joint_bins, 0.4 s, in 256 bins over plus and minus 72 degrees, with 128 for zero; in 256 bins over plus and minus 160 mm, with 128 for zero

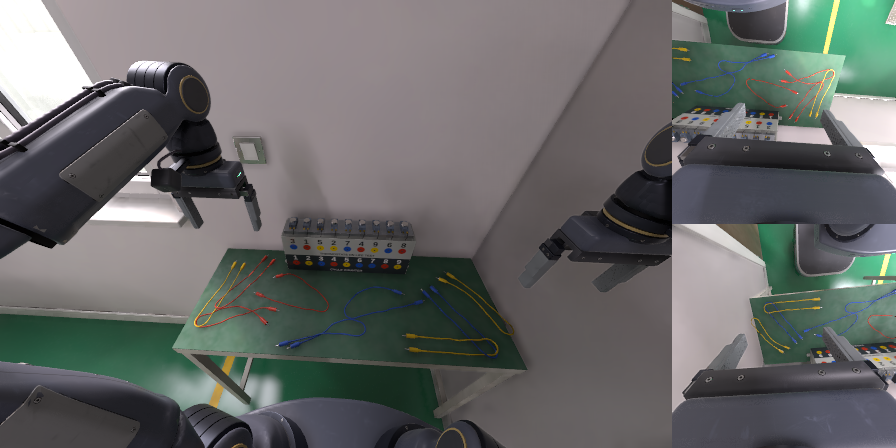R joints 27 -12 17 87 -17 101 -14, 295 -359 1213, 0 0 -100, 0 100 0, 110. L joints -14 4 4 75 -20 106 14, 374 242 1239, 0 0 -100, 0 100 0, 110. Torso joints 506. Base. Camera 55 6 1527, 75 5 -66, 6 -100 0

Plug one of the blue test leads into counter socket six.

128 128 128 127 128 129 128 255 128 128 128 127 128 129 128 255 118 128 128 128
